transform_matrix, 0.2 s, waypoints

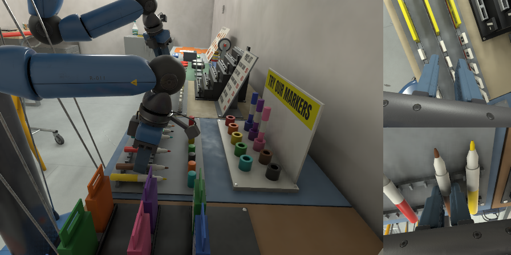R 349 -134 25, -27 -1 -96, 0 -100 1, 15. L 346 380 173, 22 38 -90, 87 -50 0, 27. Base. Camera 453 -544 346, 2 88 -47, 100 0 5
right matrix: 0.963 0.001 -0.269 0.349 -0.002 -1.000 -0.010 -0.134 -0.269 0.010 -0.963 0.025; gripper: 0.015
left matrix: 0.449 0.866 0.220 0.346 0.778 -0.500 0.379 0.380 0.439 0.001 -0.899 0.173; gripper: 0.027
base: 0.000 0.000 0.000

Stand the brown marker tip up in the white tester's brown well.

right matrix: 0.987 -0.018 -0.159 0.354 -0.021 -1.000 -0.016 -0.134 -0.159 0.019 -0.987 0.048; gripper: 0.000
left matrix: 0.450 0.866 0.220 0.347 0.778 -0.501 0.380 0.380 0.439 0.001 -0.899 0.173
